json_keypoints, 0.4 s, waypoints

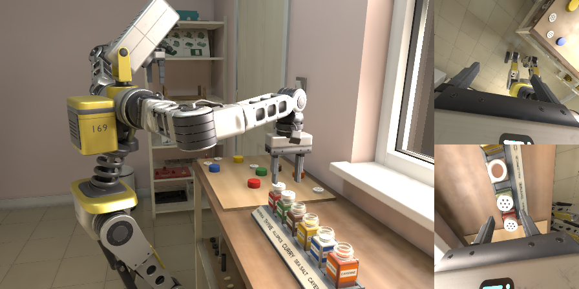R 290 -509 141, -1 0 -100, -92 40 1, 53. L 280 259 360, 0 0 -100, 0 -100 0, 110. Base. Camera -340 -1083 452, 56 79 -25, 82 -58 0
{"right": {"points": [290.4, -509.4, 261.1, 323.4, -523.4, 140.9, 256.2, -494.5, 141.4]}, "left": {"points": [279.5, 259.3, 480.3, 279.8, 194.2, 360.3, 279.7, 324.2, 360.2]}, "base": [0.0, 0.0, 0.000]}

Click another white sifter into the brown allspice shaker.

{"right": {"points": [337.5, -432.0, 255.8, 370.6, -445.7, 135.6, 303.4, -416.8, 136.0]}, "left": {"points": [279.7, 259.7, 480.5, 279.8, 194.6, 360.6, 279.7, 324.6, 360.4]}, "base": [0.0, 0.0, 0.001]}
